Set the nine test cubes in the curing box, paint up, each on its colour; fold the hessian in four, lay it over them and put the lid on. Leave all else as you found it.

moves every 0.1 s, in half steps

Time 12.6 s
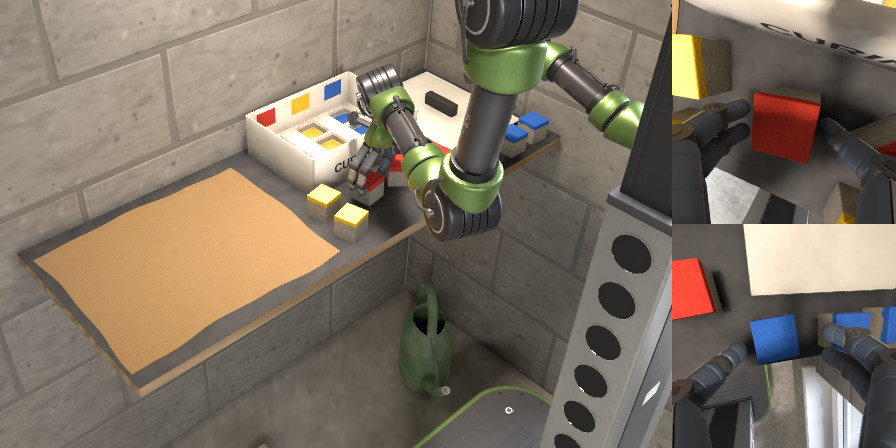C539 R584734619501594535571474565066t500458645i512541646m488541646e653694549 L521746590476596486557526578059t500539645i512463647m488462646e553695503

Lt500493500i500507500m500507500
Lt500491499i500506499
Lt500481495i500514497m500514497
Lt500471490i500521494m500521494
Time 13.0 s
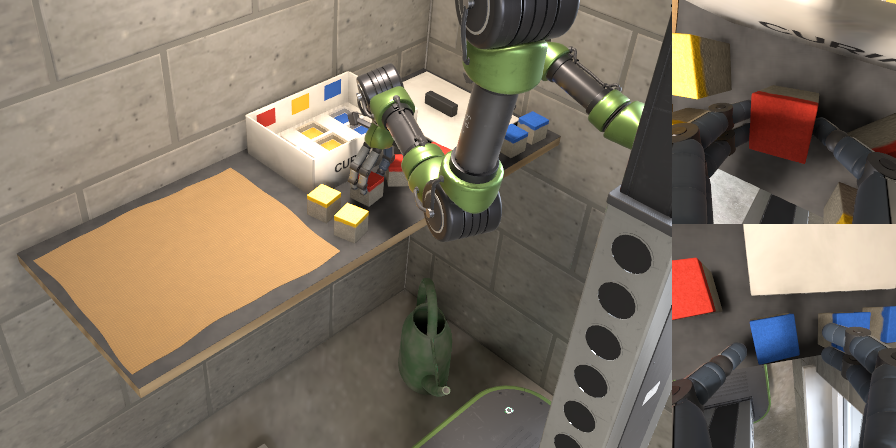C539 R584734619501594535571475565066t500458645i512541646m488541646e653694549 L521746590476596485557526578047t500532645i512468646m488468646e553695503

Lt500470489i500524494m500524493
Lt500468488i500527492m500527492
hold
L503494499
L503472499
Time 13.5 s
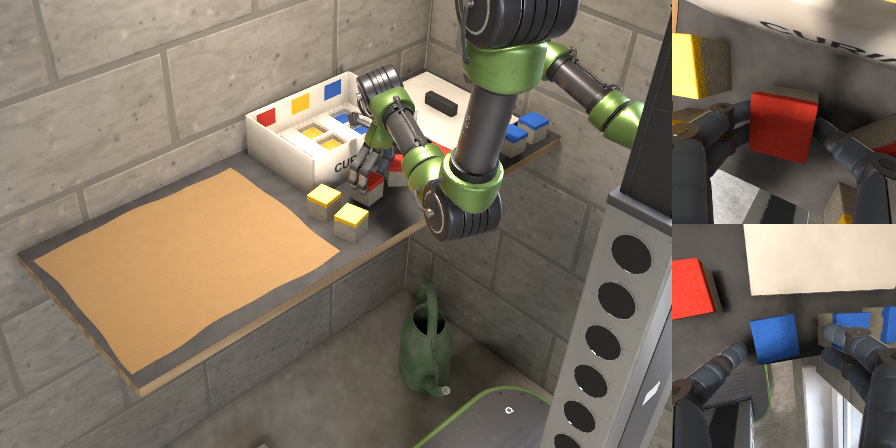C539 R584734619501594535571474565066t500458645i512541646m488541646e653694549 L521746590476596486557526578045t500531644i512469646m488469646e554695503

L501442498
L500406500
L497382501
L492382506500502500500
